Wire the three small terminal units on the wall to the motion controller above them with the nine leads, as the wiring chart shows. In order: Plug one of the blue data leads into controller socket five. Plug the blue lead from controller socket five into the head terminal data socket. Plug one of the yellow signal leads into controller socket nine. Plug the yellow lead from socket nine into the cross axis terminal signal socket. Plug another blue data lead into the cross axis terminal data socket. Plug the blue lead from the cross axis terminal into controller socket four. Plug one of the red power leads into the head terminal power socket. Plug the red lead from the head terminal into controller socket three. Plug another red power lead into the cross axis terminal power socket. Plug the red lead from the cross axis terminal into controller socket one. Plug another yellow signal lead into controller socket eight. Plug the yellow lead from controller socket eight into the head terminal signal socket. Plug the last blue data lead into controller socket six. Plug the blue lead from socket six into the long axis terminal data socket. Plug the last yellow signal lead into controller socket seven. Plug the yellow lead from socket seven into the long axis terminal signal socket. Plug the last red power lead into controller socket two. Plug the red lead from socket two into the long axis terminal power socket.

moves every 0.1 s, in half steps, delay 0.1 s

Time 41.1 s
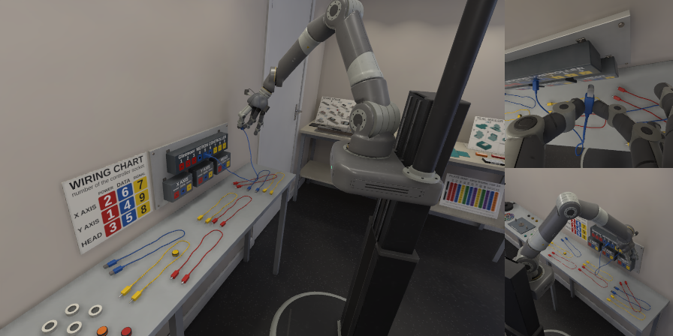C524 R491587575448585496555537575008t500483675i530595676m500514677r470595676e576468515

R442512532
R448514526502502501500
R459510519
R471506512
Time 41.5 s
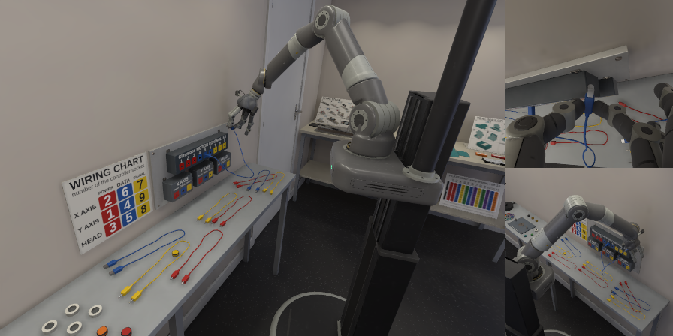C524 R479590582447585498557537573008t500483675i530595676m500514677r470595676e569475521

R487504507
hold
hold
hold
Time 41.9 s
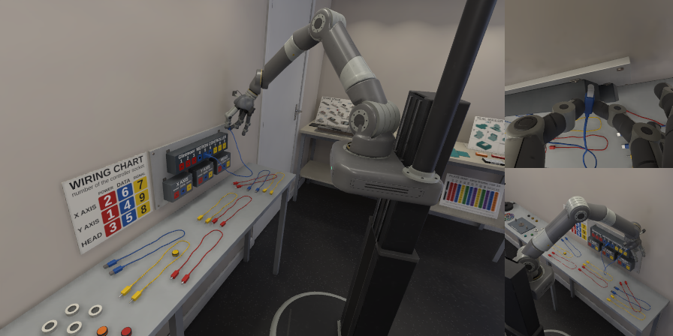C524 R476590584447585498557537573008t500483675i530595676m500514677r470595676e566477522

hold
hold
R497502497500494500500
R495506494500490500500t500506498m500490496r500499500
R495508494500490500500t500505498m500491497
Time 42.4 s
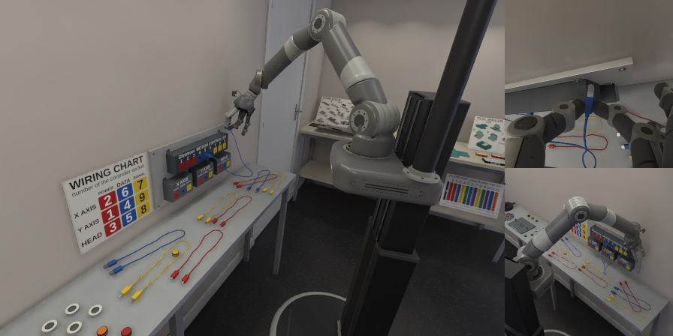C524 R476591583447585497555537575008t500483675i530595676m500514677r470595676e566477522

R497508497500490500500
R497506497
R497506497
R494506498
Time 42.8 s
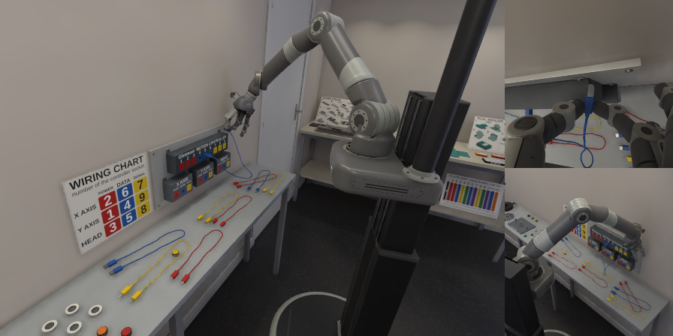C524 R475592583447585494551537578009t500483675i530595676m500514678r470594676e566479524

R494506500
R496506501
R496506501
R496506501
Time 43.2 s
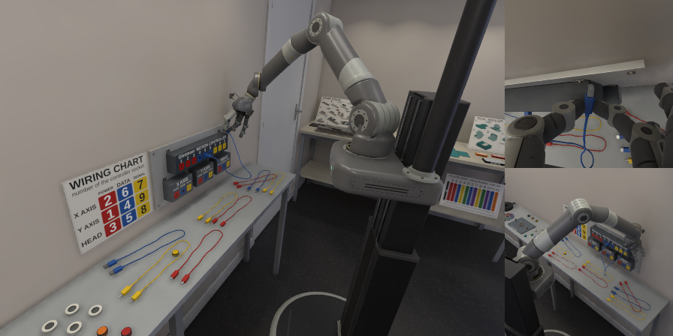C524 R474594583447585494551537577009t500483675i530595676m500514678r470594676e565480525

R496506501499500502500
R498508499505504510500
R499508496511508518500
R502504494516512524500
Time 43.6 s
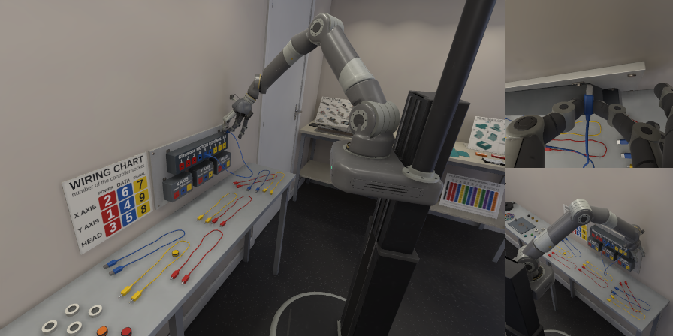C524 R473595583444583496551538577008t500483675i530595676m500514678r470594676e566481525

R502504494517512526500
R503506497514510523500
R503508497511510520500
R501508496509508518500
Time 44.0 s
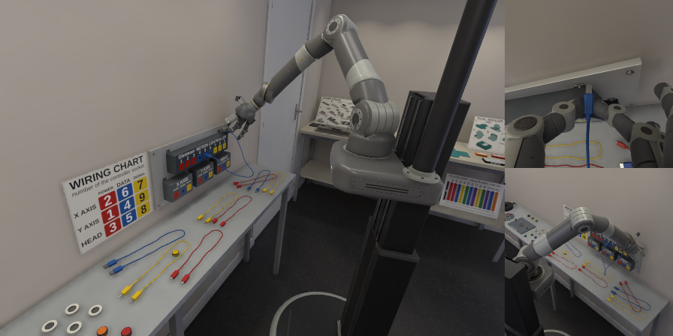C524 R473596582430571512551537578008t500483675i530595676m500514678r470594676e581481532

R501506496510508516500
R501504496510508516500
R501504498509506518500
R501502498509506518500
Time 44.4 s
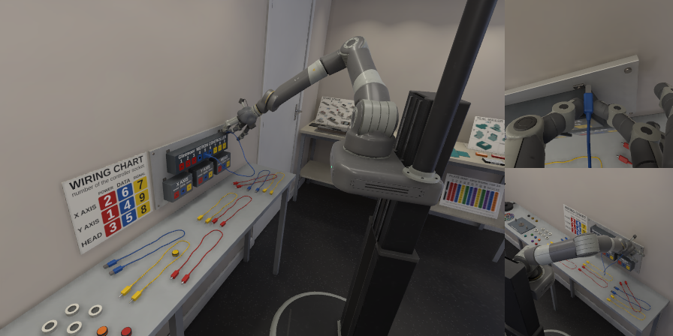C524 R473596582424561521551537578008t500483675i530595676m500514678r470594676e604497545

R501502498509508518500e569620534
R498504499511510520500
R496506499512510523500e553634519
R498504499512510521500
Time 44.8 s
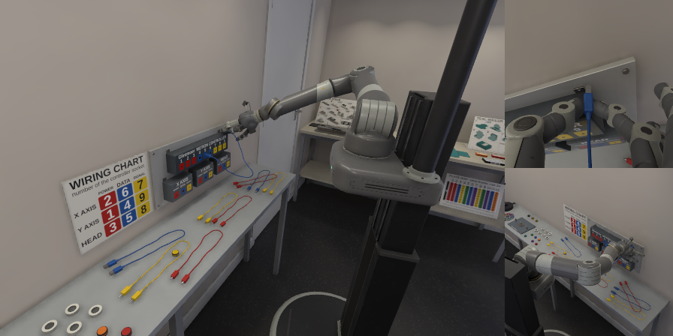C524 R473597582419551529551537577008t500482675i530595676m500514678r470594676e620523553

R499502497508506513500
hold
hold
hold
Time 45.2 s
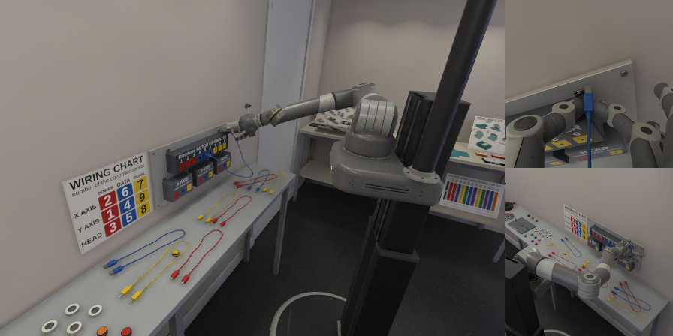C524 R473597582416541536551537577008t500483675i530595676m500514678r470594676e625539554

hold
hold
hold
hold
hold
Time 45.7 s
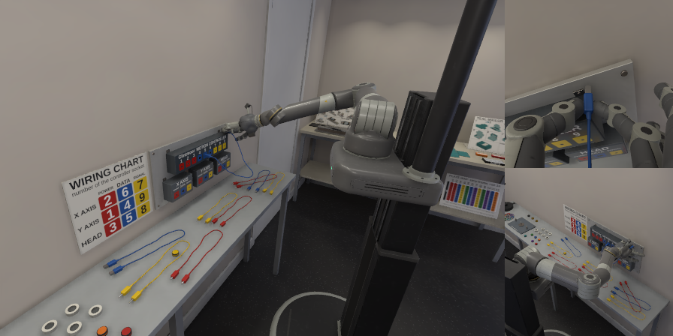C524 R473597582416541536551537577008t500482675i530595676m500514678r470594676e626540554

R508494494t500507498i500503499m500487495r500503499
R521488488t500517493i500506497m500474487r500507497
R538484480495496494500t500527487m500460475
R548486473489492488500t500529485i500501499m500457472r500501500
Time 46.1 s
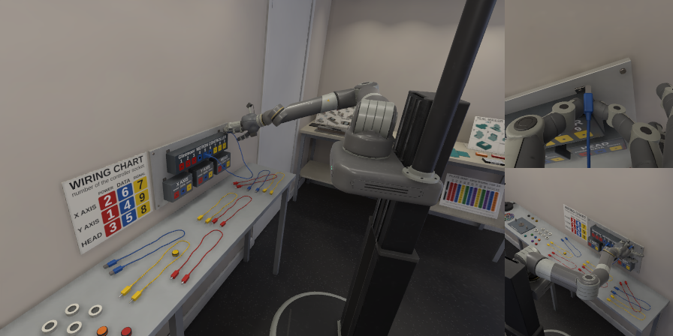C524 R476595580416542535551538577007t500483675i530598675m500513677r470598674e628539553

R543498478486488485500t500529485i500498501m500456472r500497501
R529510482484486483500i500496502r500496502
R523514486483486480500r500496502
R523514486483484480500i500497501
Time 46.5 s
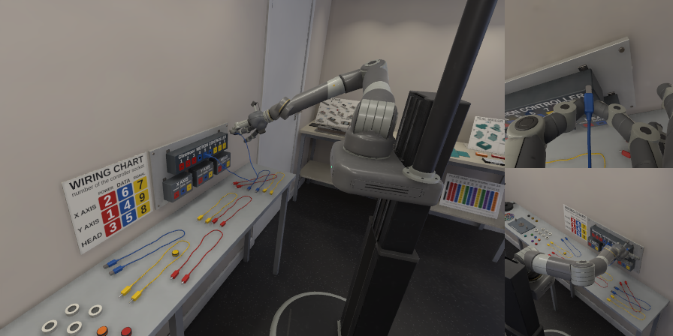C524 R485596574419554523549540577006t500484675i530597675m500513677r470597675e629516548

R525510487483484480500
R524510489483486480500
R523510488483486480500e406408452
R526514485484482476500e407430456
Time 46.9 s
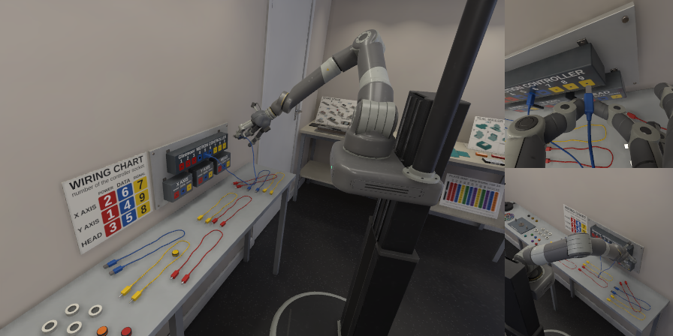C524 R490599571426567506546544577006t500484675i530595676m500513677r470595676e614491540

R536526478484478466500e400444458
R540536473490478459500e392454458
R529540473509484459500
R516540476528494465500
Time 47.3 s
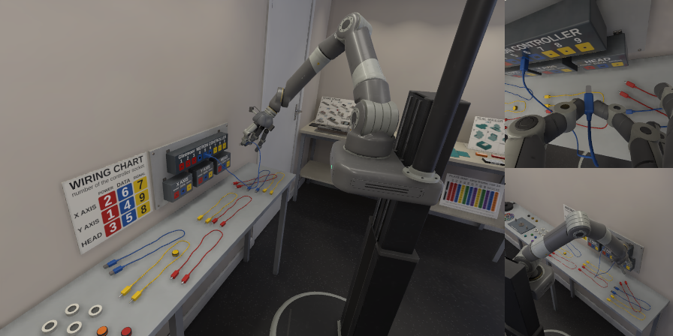C524 R499606566444583490545540580006t500484675i530595676m500513677r470595676e594479532

R504534480544502474500
R493528487551506484500
R488524492551506491500
R487522496550504493500
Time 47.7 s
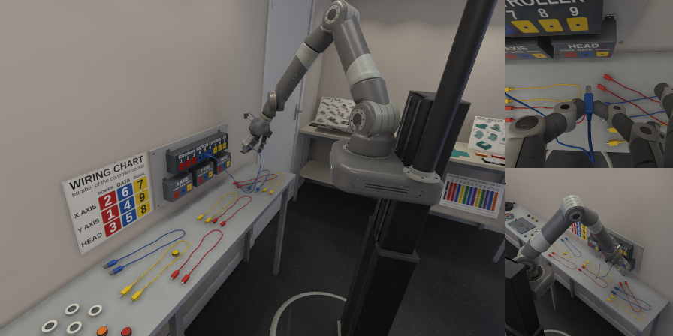C524 R499614562459589518550506586006t500484675i530595676m500513677r470595676e576471520

R487522496550502493500e407506448
R487524494551502491500e405520456
R489526495554502489500
R487528494554500489500
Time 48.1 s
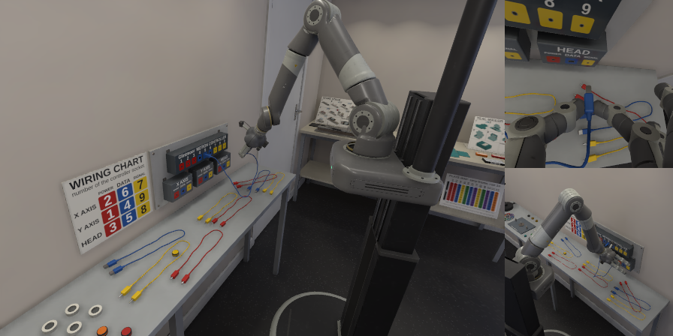C524 R497618563463581546551476583006t500484675i530595676m500513677r470595676e558473510

R487530494556498488500
R487530496556496488500
R487530496555496486500
R487530496553494485500
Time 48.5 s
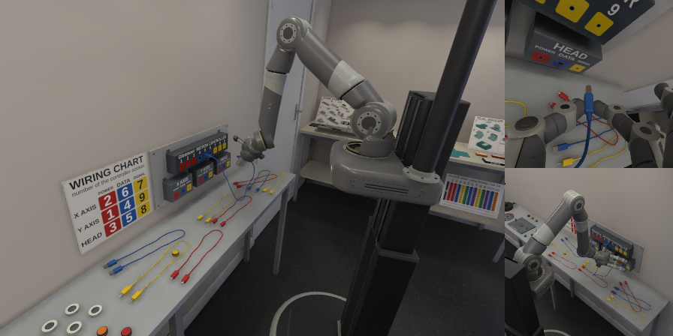C524 R494625563469556577545438564006t500484675i530595676m500513677r470595676e535486504

R487532496553492483500
R486532498554490481500e411624437
R486532498550490480500
R489532496548488479500
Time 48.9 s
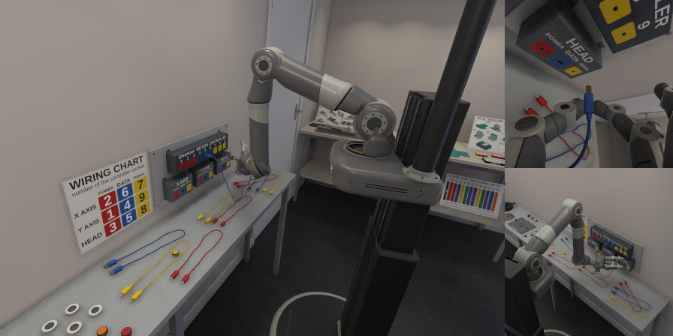C524 R491631563469528591531412537006t500484675i530595676m500513677r470595676e514510493

R488532498549488478500
R487530500545488476500
R480534504538490478500e486602479
R469536513528492484500
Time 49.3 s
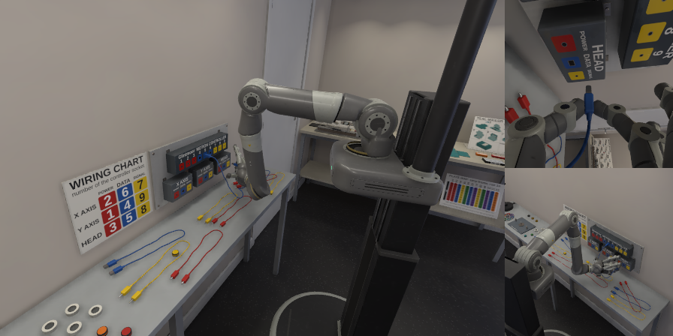C524 R488637563463502593511401507006t500484675i530595676m500513677r470595676e505536482

R467532517516496490500
R473522513506498495500
R484512505
R493504502
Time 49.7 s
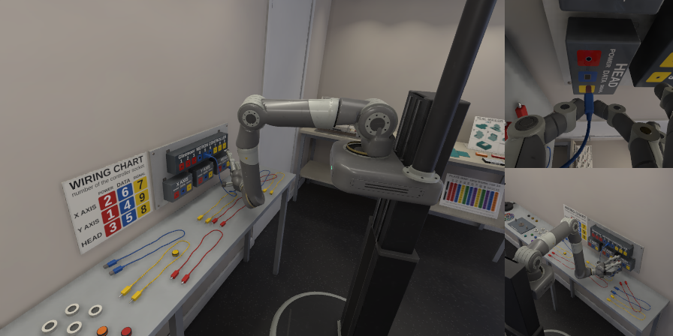C524 R482643566461495592505400496006t500484675i530595676m500513677r470595676e504550483

hold
hold
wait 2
R497500501503498499500
R495500503503496497500
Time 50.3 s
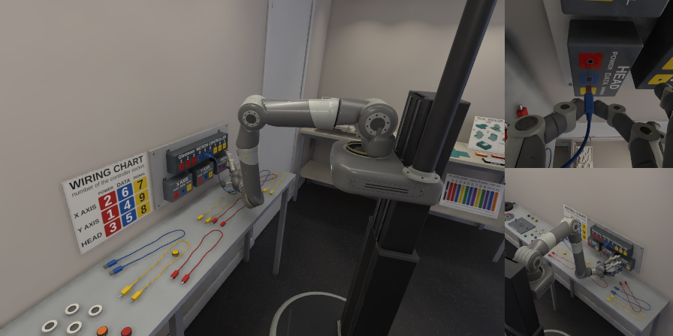C524 R481643566461495592505400497006t500484675i530595676m500513677r470595676e505550483

R493498502505496497500
R491498503505496497500
R491500503503496497500
R491498503503498499500
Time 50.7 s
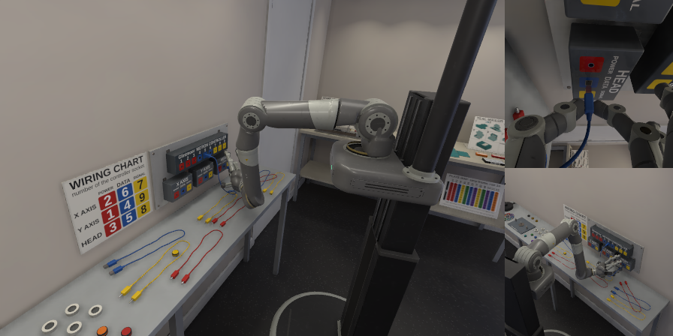C524 R480643567458493591503400494006t500484675i530595676m500513677r470595676e505552483

R490498505
R490500505
R492500506
R490500505
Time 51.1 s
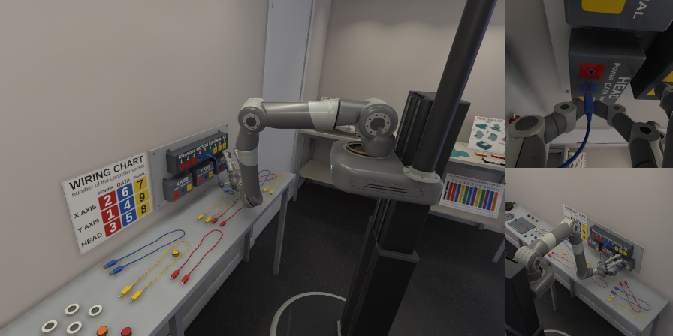C524 R478643568457492590502400493006t500484675i530595676m500513677r470595676e505552483

R487500507
R487500507
R486498506
R483500507
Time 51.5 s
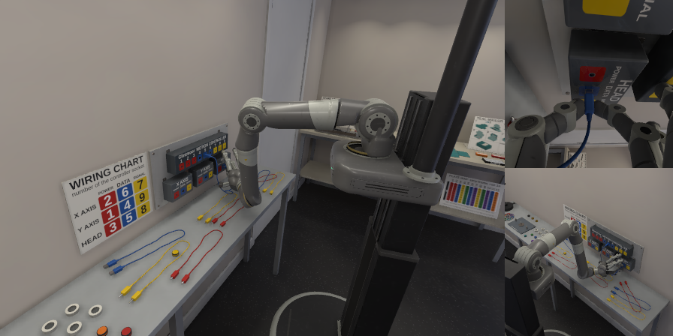C524 R477643569457493590502400493006t500485675i530595676m500513677r470595676e505552484

R479500508
R478498510
R478498510
hold
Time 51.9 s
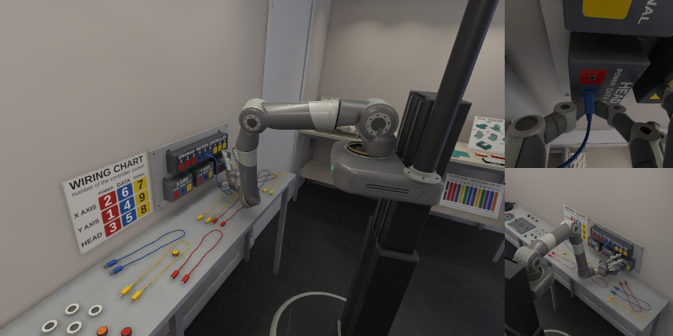C524 R476643569457491590504400492006t500485675i530596675m500514677r470595676e505554484

R497502501500500500500
R498500499499500497500
hold
hold
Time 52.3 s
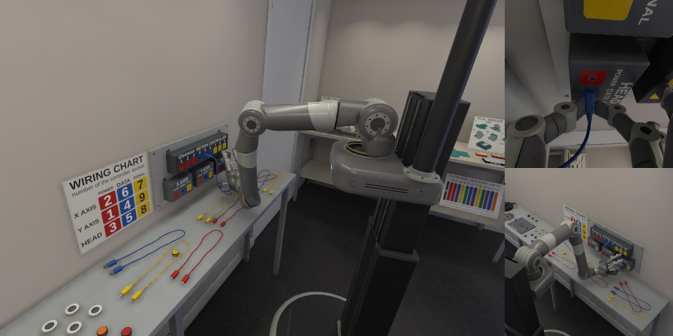C524 R476643569457491590505400492006t500485675i530596675m500514677r470595676e505554483

hold
hold
R496498501497500495500
hold
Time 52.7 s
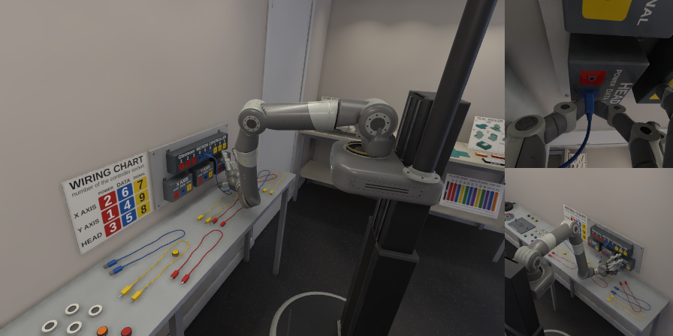C524 R476643569457491590504400492006t500485675i530596675m500514677r470595676e505554483

R496498501
R498498499t500522489m500466481
Rt500508497i500499500m500487495
Rt500499500i500501500m500501500
Rt500498500i500501500m500502500
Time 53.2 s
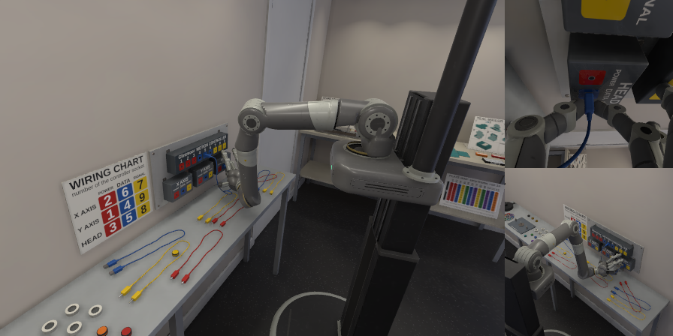C524 R476643569457492590504400492007t500484675i530596675m500514678r470595676e505553483

Rt500498500i500500501m500502500
Ri500499500
R496498499i500501499m500501500r500502499
R502500486t500499499
R512498468t500499499m500501499
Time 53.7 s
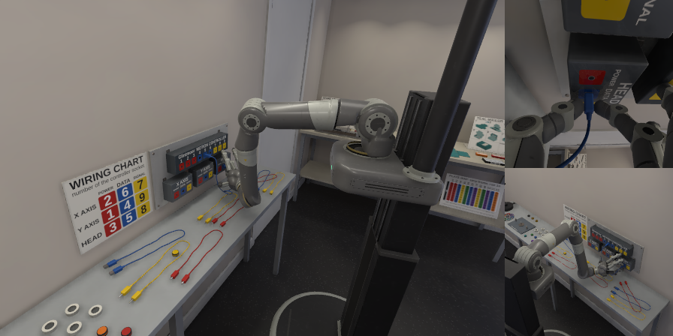C524 R476643569457492590503400493012t500481675i530597675m500517678r470595676e505553483

R533488454i500502499m500501500r500503499
R554476448t500498500i500509496m500502500r500510495
R569464446t500498501i500514492m500503501r500517490e493476456
R579460447499502502500t500496501i500516491m500504500r500516490e493468456
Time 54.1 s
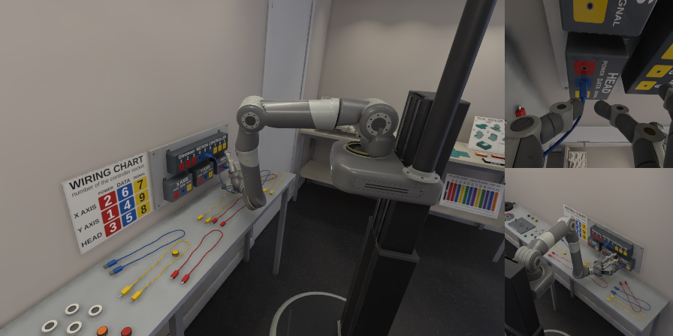C524 R482640560456493590502400494014t500480674i530600673m500518678r470599674e503549476

R575460454489506509500t500496501i500515490r500516489
R566462464474510517500t500495501i500512491m500503500r500513490
R546470479461514524500t500495501i500509493e511402520
R534482492452518525500t500494501i500506495m500503500r500505495e523388553
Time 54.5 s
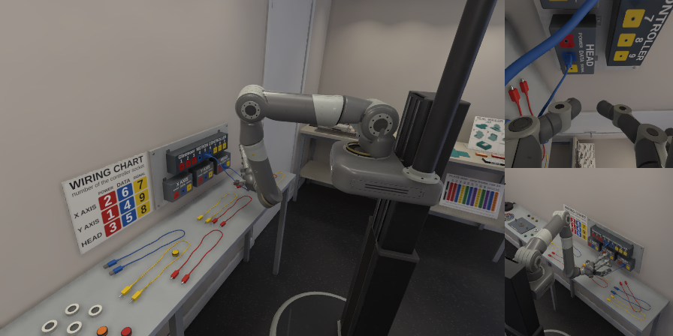C524 R498632549459500591509400504021t500477675i530619662m500521678r470619662e503537469

R531486495447518523500t500493501r500503498e539376571
R530486491442514518500t500491501m500503500
R533484487439512514500i500501499
R530480491438510512500t500493500m500503500
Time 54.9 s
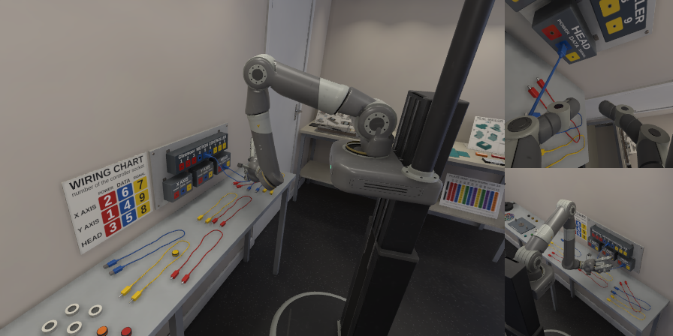C524 R504629550469527591531412536027t500474676i530623658m500524678r470625657e510512483

R524482503438508512500t500499499
R522484509438508510500m500503500
R521484507439506508500
R520484504441504507500t500499500m500502500
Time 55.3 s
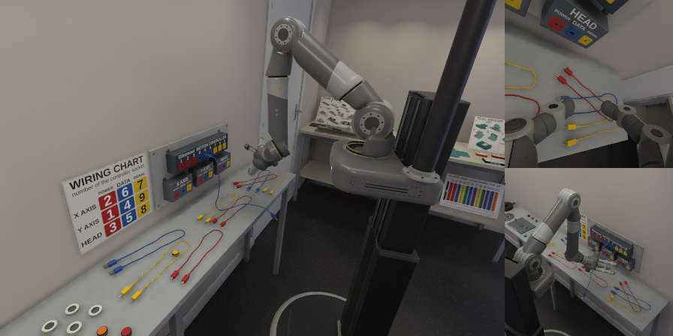C524 R509626548471558576542436564035t500468676i530623659m500527678r470625657e532484497

R521484507446502504500t500499500
R517486507451500504500m500501500
R515488507453498504500t500499500m500502500e590468532
R515490507460498502500e581482536
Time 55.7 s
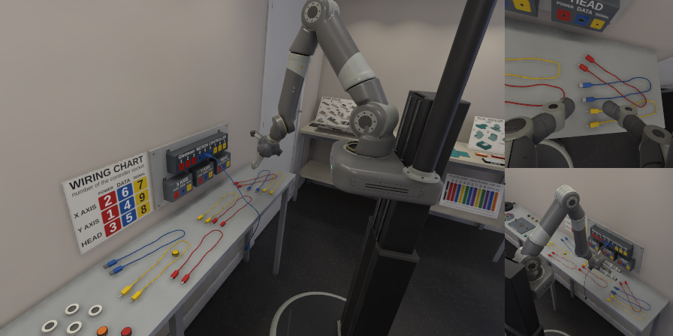C524 R514623548469584545548473584037t500468676i530623658m500529678r470625657e557470505

R516492509466498500500m500501500e577494543
R512494508472498502500e566502544
R508496507480498502500e553504538
Re533506523
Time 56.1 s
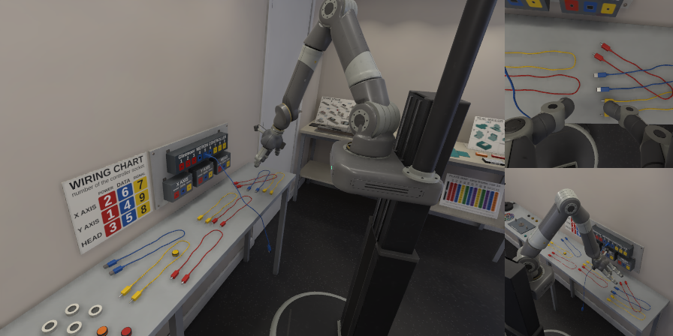C524 R517622548467592522547496588039t500468676i530623658m500530678r470625657e572467512

R499500502496500499500
R497500501498500499500
hold
R502500501
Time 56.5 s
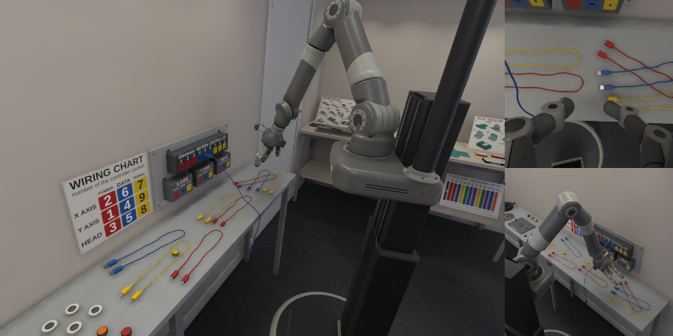C524 R517622549467593518547500588039t500468676i530623658m500530678r470625657e576468515

hold
hold
hold
hold
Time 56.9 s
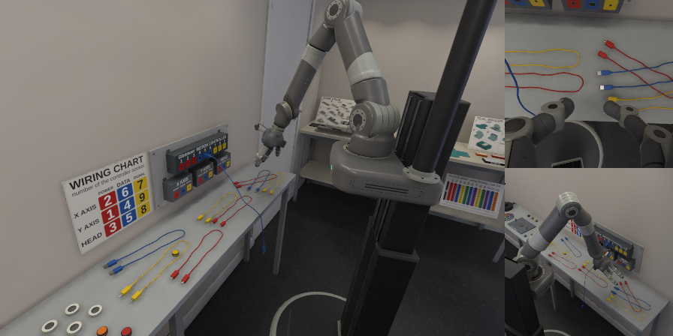C524 R517622549467593517547500588039t500468676i530623658m500530678r470625657e576468515

hold
hold
hold
hold
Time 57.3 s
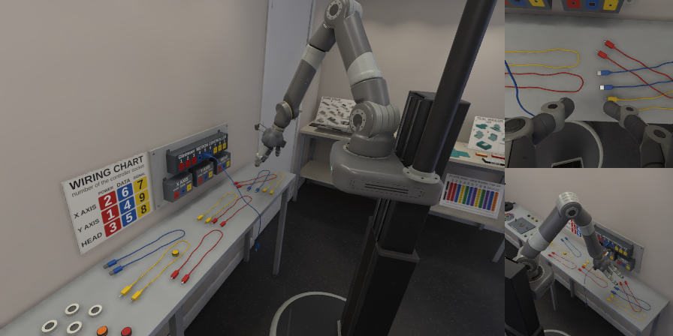C524 R517622549467593517547500588039t500468676i530623658m500530678r470625657e576468515

hold
hold
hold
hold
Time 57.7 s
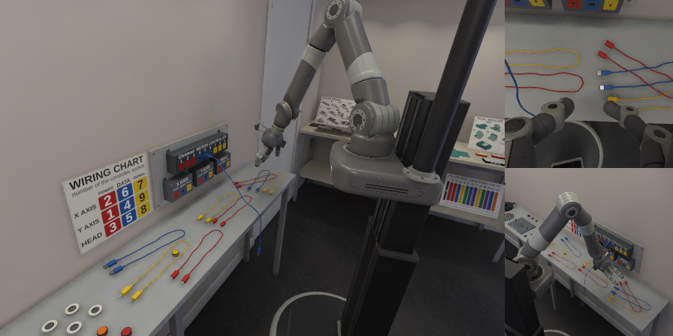C524 R517622549467593517547500588039t500468676i530623658m500530678r470625657e576468515

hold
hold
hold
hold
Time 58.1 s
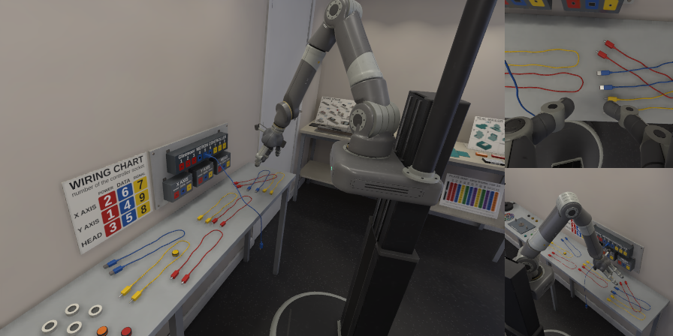C524 R517622549467593517547500588039t500468676i530623658m500530678r470625657e576468515

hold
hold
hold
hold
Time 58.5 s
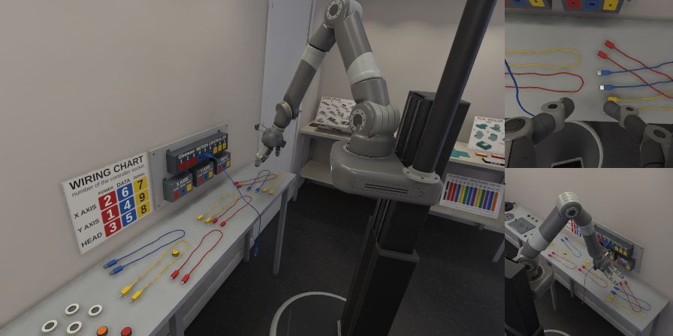C524 R517622549467593517547500588039t500468676i530623658m500530678r470625657e576468515

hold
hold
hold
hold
